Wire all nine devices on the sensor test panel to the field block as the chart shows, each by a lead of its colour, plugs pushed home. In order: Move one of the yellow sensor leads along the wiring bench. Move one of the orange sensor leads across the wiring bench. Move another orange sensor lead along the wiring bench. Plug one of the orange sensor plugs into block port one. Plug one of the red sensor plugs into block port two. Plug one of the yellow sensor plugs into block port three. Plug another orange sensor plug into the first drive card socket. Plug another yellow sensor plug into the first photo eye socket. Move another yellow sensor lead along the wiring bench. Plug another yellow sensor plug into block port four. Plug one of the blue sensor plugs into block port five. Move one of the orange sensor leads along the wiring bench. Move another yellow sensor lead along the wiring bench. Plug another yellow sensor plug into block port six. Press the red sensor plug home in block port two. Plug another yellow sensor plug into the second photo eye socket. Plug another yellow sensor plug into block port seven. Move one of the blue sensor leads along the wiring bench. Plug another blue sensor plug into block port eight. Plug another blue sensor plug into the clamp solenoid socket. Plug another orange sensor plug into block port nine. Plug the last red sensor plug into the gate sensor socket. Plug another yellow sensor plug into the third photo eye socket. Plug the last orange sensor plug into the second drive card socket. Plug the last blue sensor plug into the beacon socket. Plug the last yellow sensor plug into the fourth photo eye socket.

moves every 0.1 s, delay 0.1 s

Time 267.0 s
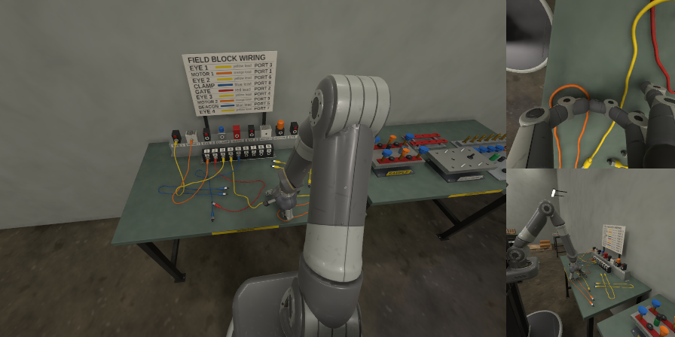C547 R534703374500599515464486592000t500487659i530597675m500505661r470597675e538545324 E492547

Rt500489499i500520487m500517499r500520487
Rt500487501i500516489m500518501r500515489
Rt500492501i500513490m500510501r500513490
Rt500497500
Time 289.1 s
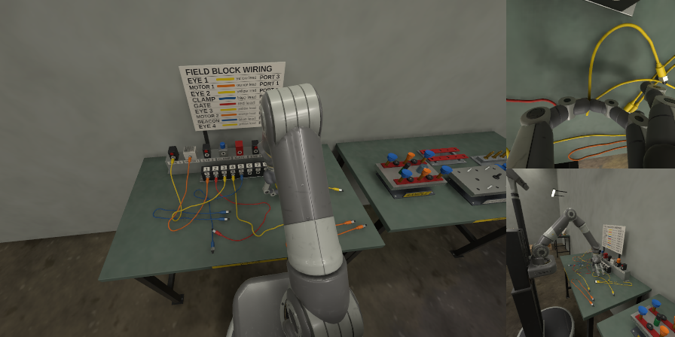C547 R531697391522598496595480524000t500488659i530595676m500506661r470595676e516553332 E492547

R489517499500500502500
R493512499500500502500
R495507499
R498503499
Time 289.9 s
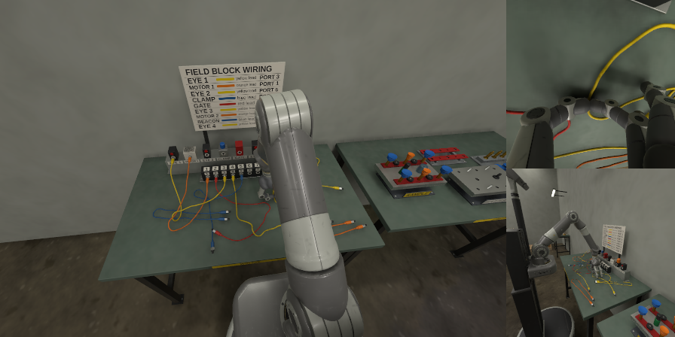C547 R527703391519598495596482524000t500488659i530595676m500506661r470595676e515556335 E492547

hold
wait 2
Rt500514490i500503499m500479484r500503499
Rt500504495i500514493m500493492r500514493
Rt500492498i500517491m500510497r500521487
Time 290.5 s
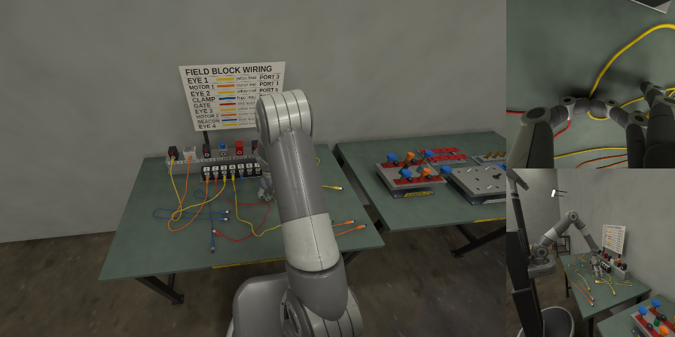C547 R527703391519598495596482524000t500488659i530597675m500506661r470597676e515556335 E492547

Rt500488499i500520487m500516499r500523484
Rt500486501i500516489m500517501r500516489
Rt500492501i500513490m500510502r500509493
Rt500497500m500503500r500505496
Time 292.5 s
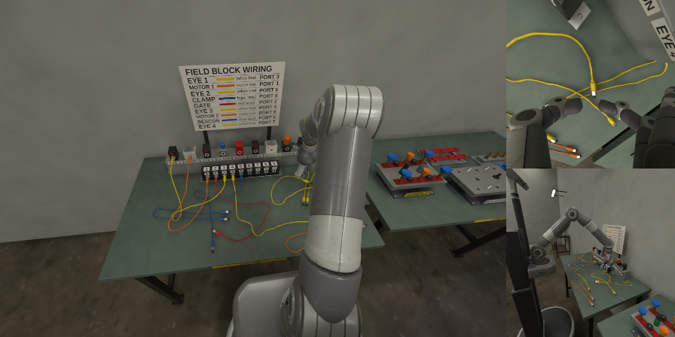C547 R569684413512599505566488575024t500475658i530624657m500523660r470625657e547555334 E492547

R504504503
hold
hold
hold
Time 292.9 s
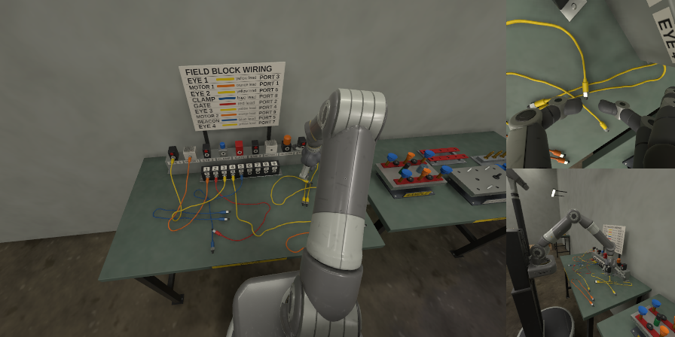C547 R572686415512599506563488577024t500475658i530624657m500523660r470625657e548556335 E492547

hold
R499506500
R499513500500501500500
R499521500500502500500
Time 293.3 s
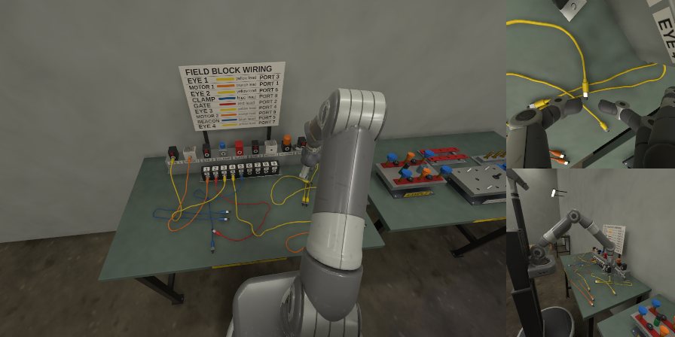C547 R571688415512599506563488577024t500475658i530624657m500523660r470625657e548557336 E492547

R499526500
R499526499500501500500
R499522499500501500500
R499516500
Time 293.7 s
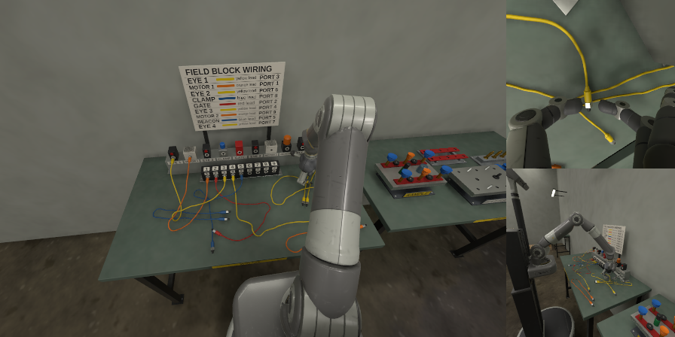C547 R571699414512599505565488575024t500475658i530624657m500523660r470625657e548563341 E492547

R500511500
R500507500
R500504500
hold
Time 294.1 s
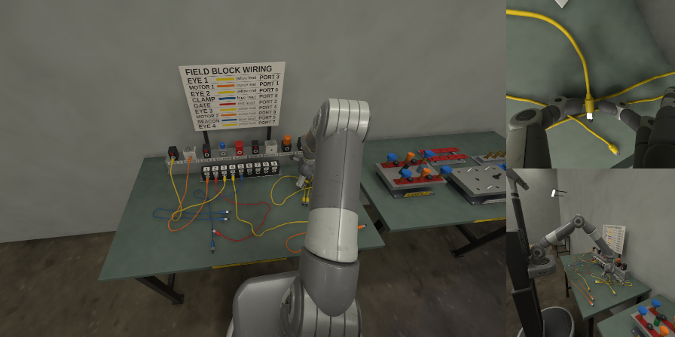C547 R571703414512599505565488575024t500475658i530624657m500523660r470625657e548564343 E492547

R500500500
Rt500504500m500496500
Rt500505500m500495500
hold
Rt500504500m500495500
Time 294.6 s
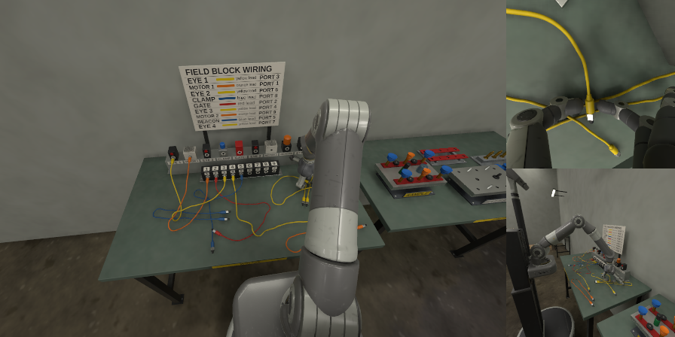C547 R571704414512599505565488575018t500478657i530624657m500519660r470625657e548565343 E492547

Rm500495500
Rt500503500m500495500
Rt500504500m500501500
Rt500502499m500495498r500499501
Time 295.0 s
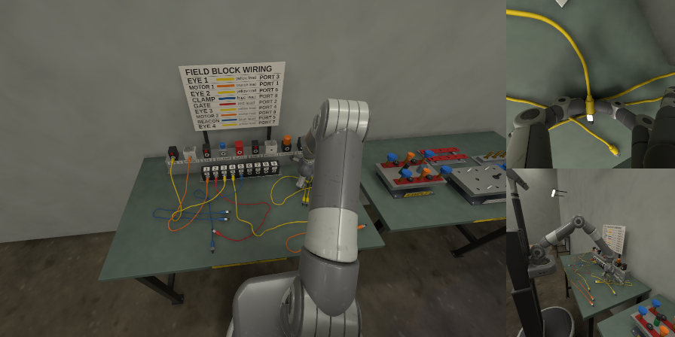C547 R571704415512599506565488575011t500481658i530624657m500515660r470625657e548565343 E492547

Rt500507496i500497503m500486493r500494505
Rt500512492i500493506m500478487r500493506
Rt500514492i500491508m500477486r500492506
Rt500514492i500492506r500492506
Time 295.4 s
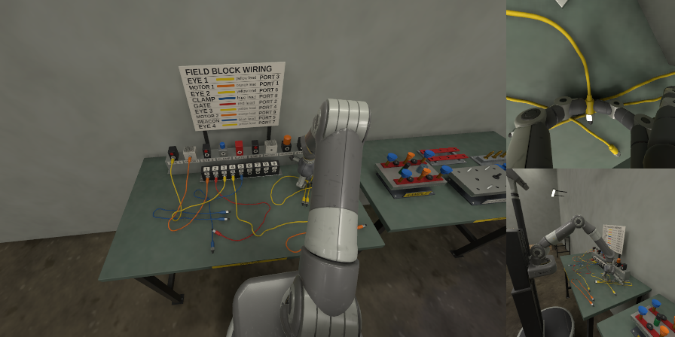C547 R571704414512599505565488575007t500482657i530620661m500513659r470619662e548565343 E492547

Ri500491506r500492506
Ri500494504r500492505
Rt500514492i500498501m500478486r500492505
Rr500492505
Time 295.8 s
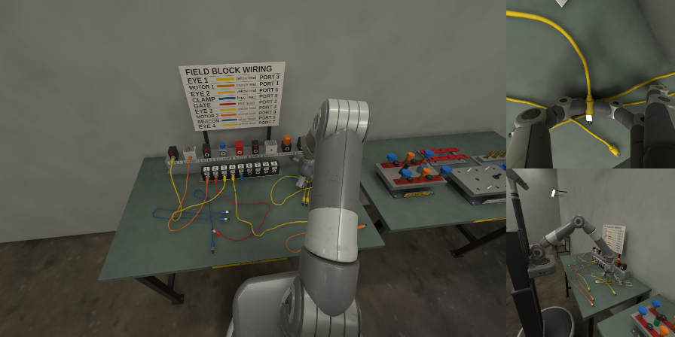C547 R571704414512599505565488575007t500483657i530606671m500513659r470611668e548565343 E492547

R500496500r500492505
R500492500r500492505
R500487500
R500483499
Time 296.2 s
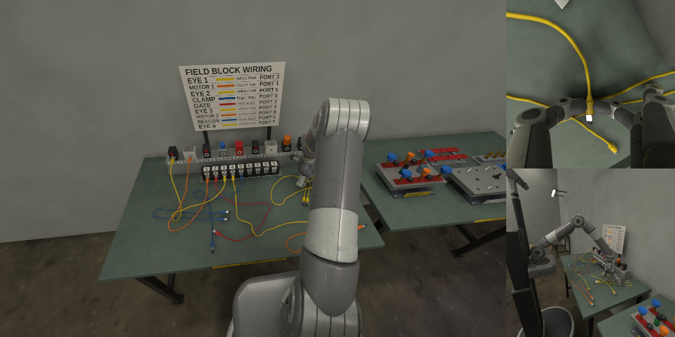C547 R571701414512599506565488575007t500483657i530603674m500513659r470600674e548563341 E492547

R500485500
R500490500
R500495500
hold
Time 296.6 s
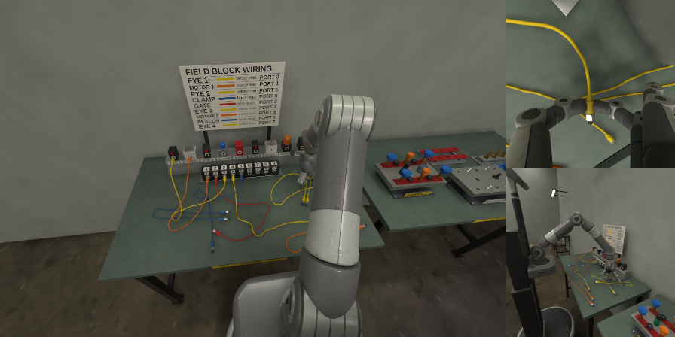C547 R571696414512599506565488575007t500483657i530602674m500513659r470598675e548560339 E492547

hold
hold
R498495497500498500500
R495489492501495499500
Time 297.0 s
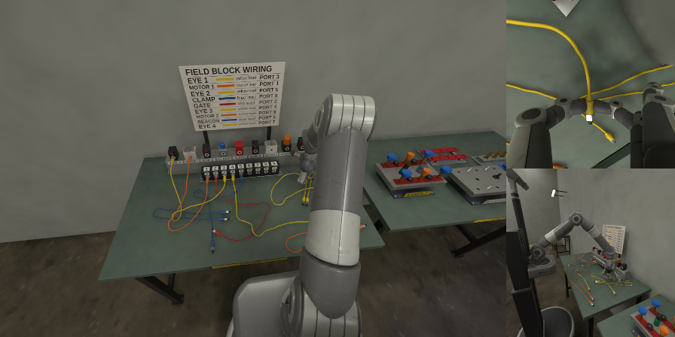C547 R570695414512599506564488576007t500483657i530602674m500513659r470598675e548559338 E492547

R489482482502489499500
R483477472503482498500e499468468
R479475463504476498500
R475475459505472498500
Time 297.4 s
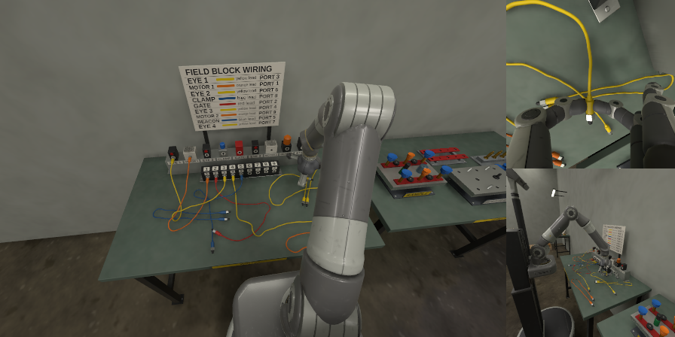C547 R563686403512598514542482589007t500483657i530602674m500513659r470598675e547546325 E492547

R472478462505470498500
R470483468505470499500
R467490477505468500500
R466496485506466501500
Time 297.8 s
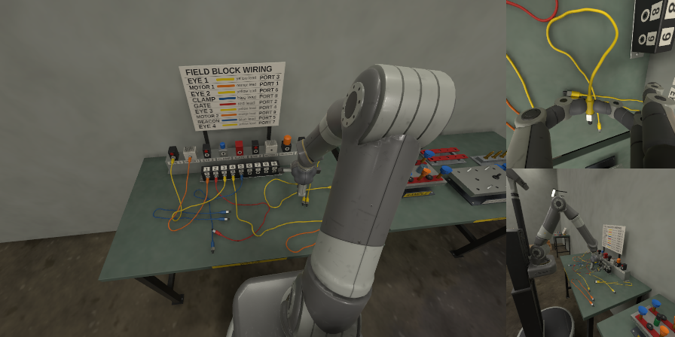C547 R552678390507596526502474596007t500483657i530602674m500513659r470598675e546537310 E492547

R466499491505467502500
R468500494505469503500
R469501495505470504500e529505497
R469501495504471505500e531508500
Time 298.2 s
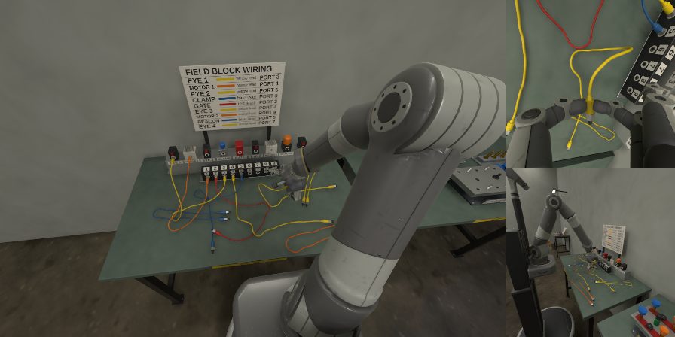C547 R536677385490594534456465583007t500483657i530602674m500513659r470598675e553534303 E492547

R467501496504470505500
R466502500504467506500
R464505506504466508500
R463510516503466508500e545541534
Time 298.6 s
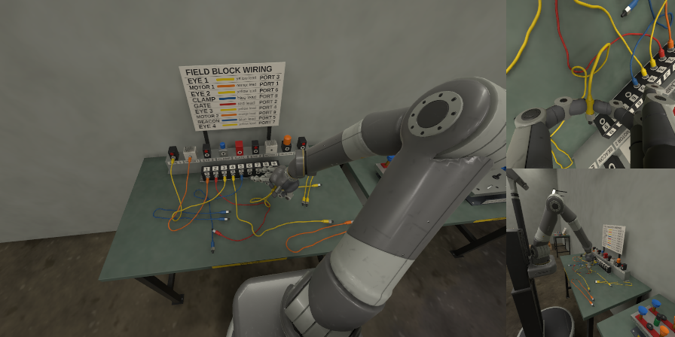C547 R519679384465590527422456545007t500483657i530602674m500513659r470598675e573543307 E492547

R462515526502467508500e527545546
R461519533501468508500e512549554
R464521535501471507500e501550554
R473521532500478507500e499549545
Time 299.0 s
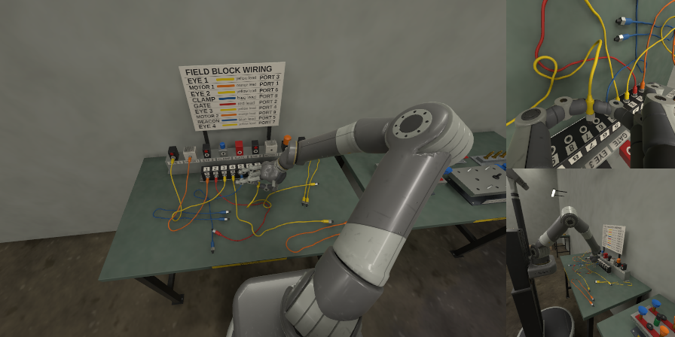C547 R502686397447584507416447503007t500483657i530602674m500513659r470598675e579564329 E492547

R481520528500486506500e501546535
R490519525500494505500e502538525
R496517521500499504500
R499513515501500503500
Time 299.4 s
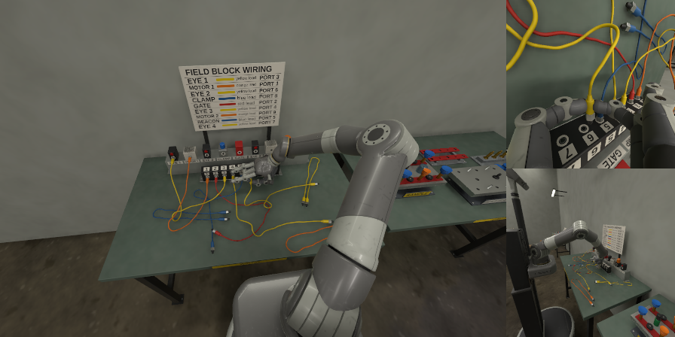C547 R496695408440580498420440492007t500483657i530602674m500513659r470598675e580581341 E492547

R499508508501500502500
R500503503
R500500501
hold
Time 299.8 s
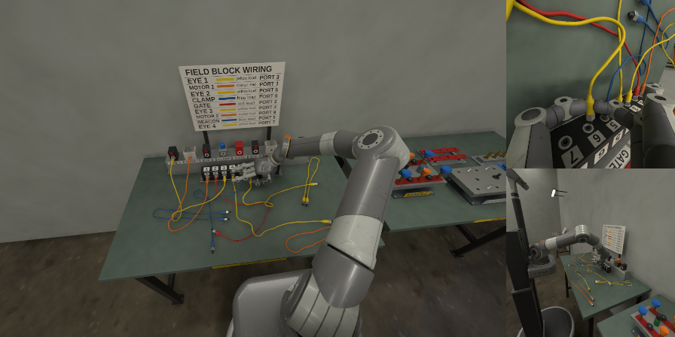C547 R496697410438579499422439491007t500483657i530602674m500513659r470598675e580585343 E492547

hold
R501499501499500500500
R501499501498500500500
R500499501497500500500
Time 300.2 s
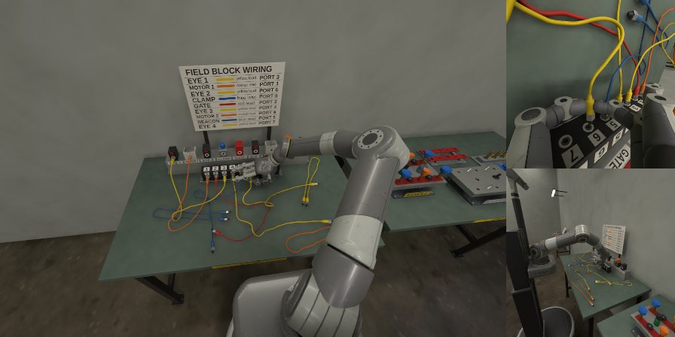C547 R496697411438579498422438492007t500483657i530602674m500513659r470598675e580585343 E492547

R500499501496500500500
R501499502496500500500
R501499502496500499500
R500499501496500499500
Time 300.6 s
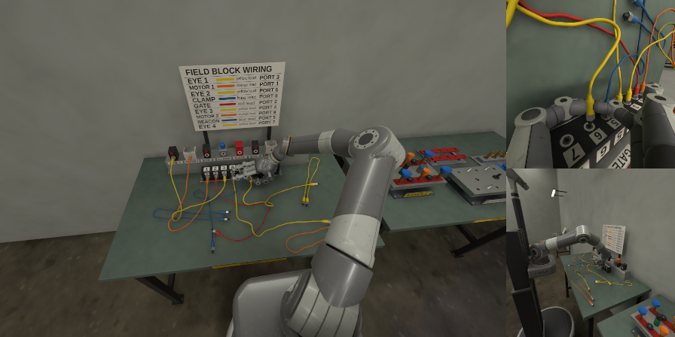C547 R496696411439579493421439496007t500483657i530602674m500513659r470598675e578586345 E492547

R500499501496499500500
R501499502496499500500
R501499502496500500500
R500499502497500500500
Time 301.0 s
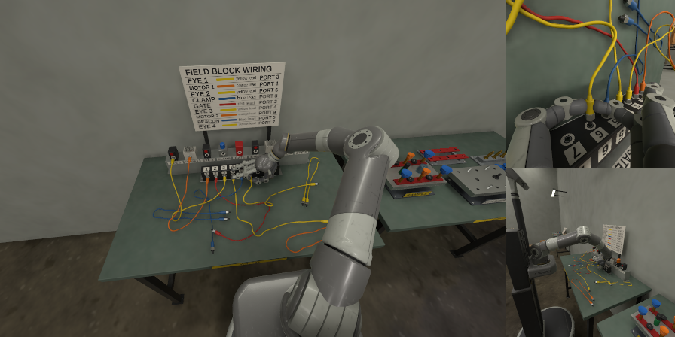C547 R497696412439578488421438500007t500483657i530602674m500513659r470598675e576588346 E492547

R500500503497500500500
R499501504
R498502505
R498501506
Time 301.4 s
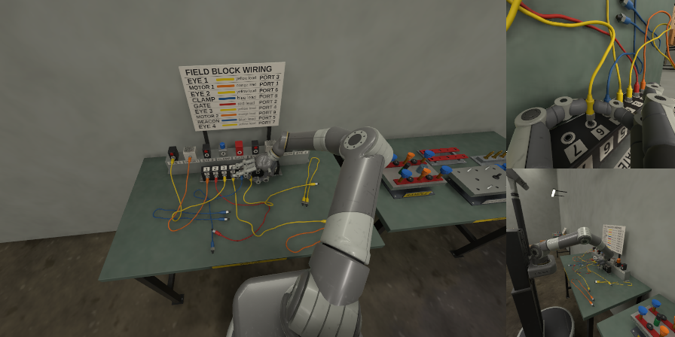C547 R496696413439578485421438501007t500483657i530602674m500513659r470598675e574589348 E492547

R498500506
R499500508
R500499510
R500499510
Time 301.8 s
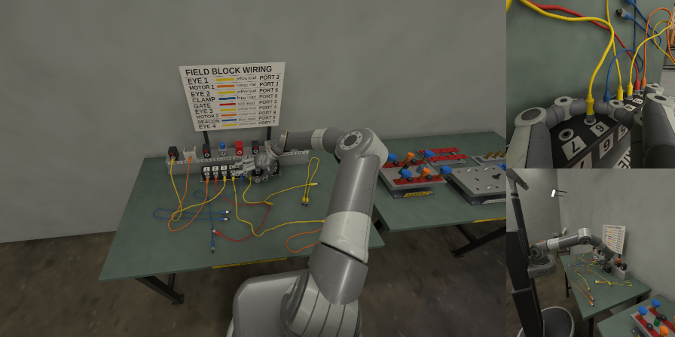C547 R496696416439578485421438501007t500483657i530602674m500513659r470598675e573591350 E492547

R500499510
hold
hold
R500499503
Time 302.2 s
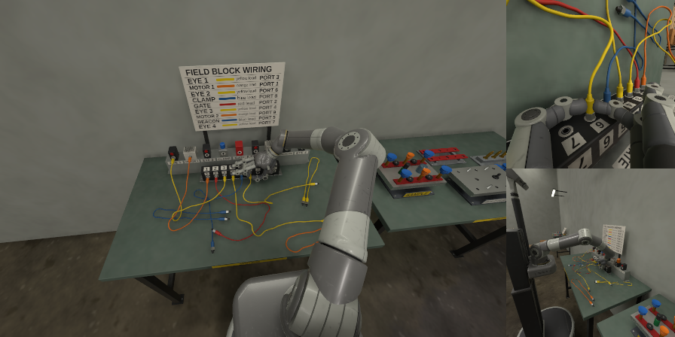C547 R496696417439578485421438502006t500483657i530602674m500513659r470598675e572592350 E492547

R501499501t500511494i500505497m500483490
R501499500t500504498i500502499m500494497
Rt500499500i500500501m500501500
Rt500498500m500501500
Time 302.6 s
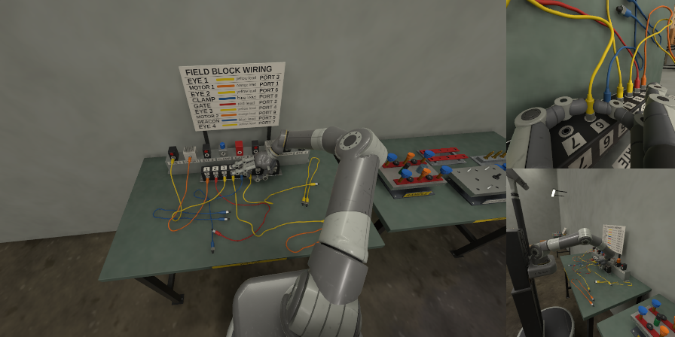C547 R496696416439578486421438501009t500482658i530604673m500514660r470598675e573591349 E492547

Rt500497499m500502499
Rt500496499m500503499
Rt500492501i500511493m500508500r500513492
Rt500495501i500510493r500519488
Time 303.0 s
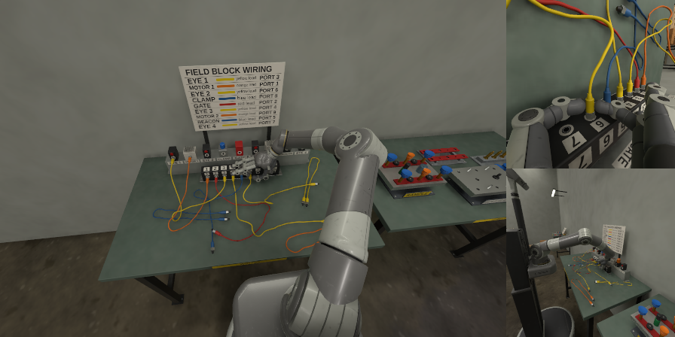C547 R496696417439578486421438501017t500478657i530604673m500518659r470600674e573591349 E492547

Rt500498501i500515489m500505501r500520487
Ri500509494r500514490
Ri500508494r500509493
Ri500510491
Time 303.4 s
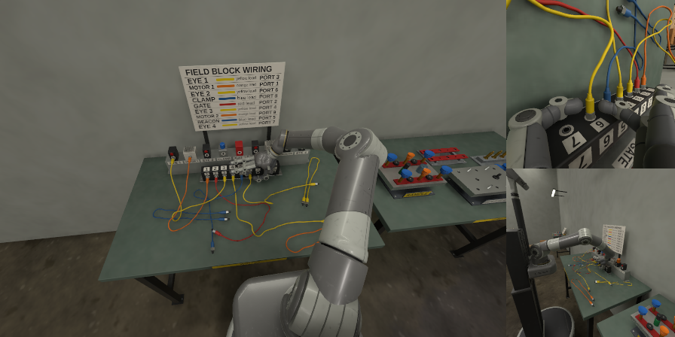C547 R496696417439578486421438501024t500475658i530616665m500523660r470621660e573591349 E492547

Ri500509493r500503497
R502498498
R504495495
R506490491500500498500
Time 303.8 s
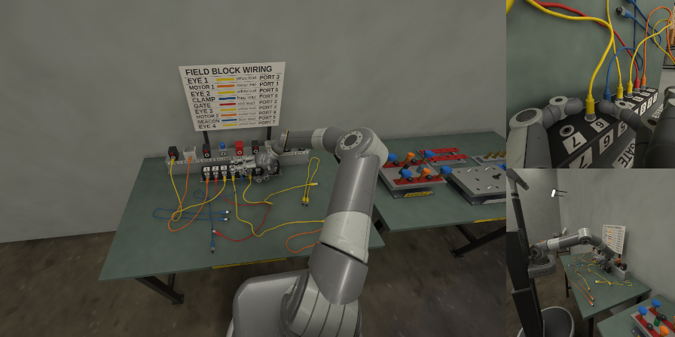C547 R497695415439578486421438501024t500475658i530624658m500523660r470624657e573590348 E492547

R507485486500500497500
R506479479500500494500
R505474474500500492500
R504471472500500493500
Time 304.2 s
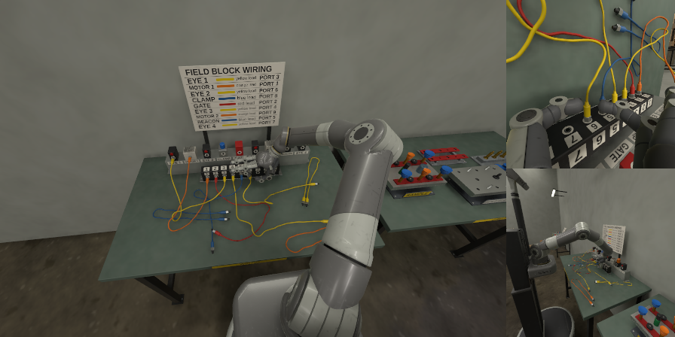C547 R499688408444582486417444501024t500475658i530624657m500523660r470624657e574581344 E492547

R503472473499499494500
R503478478
R502485485
R501493493
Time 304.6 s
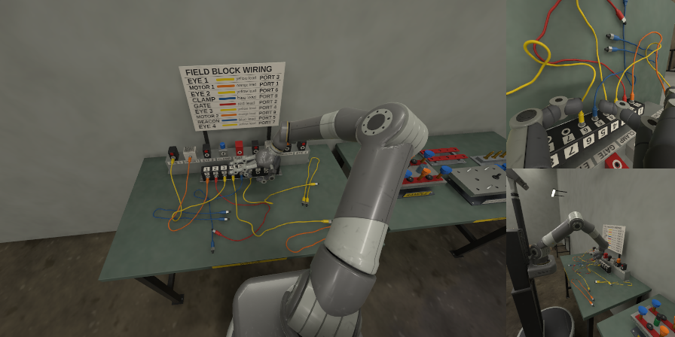C547 R501677398450586486413450501024t500475658i530624657m500523660r470624657e572565334 E492547

R500498498
hold
hold
Rt500499500
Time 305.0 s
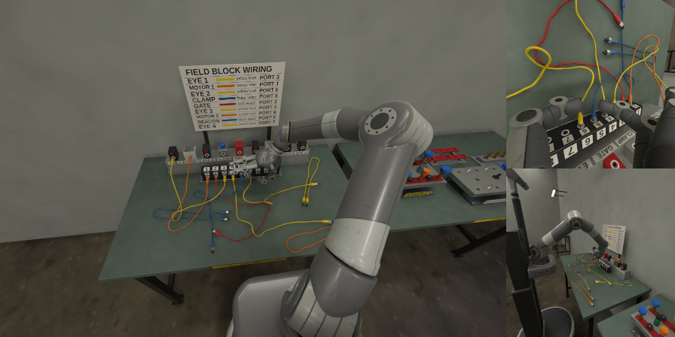C547 R501676397450585485414450501024t500475658i530624657m500523660r470624657e572563333 E492547

Rt500492508m500508507
Rt500474518m500529518
Rt500449520m500546519
Rt500446511m500552510
Rt500456501
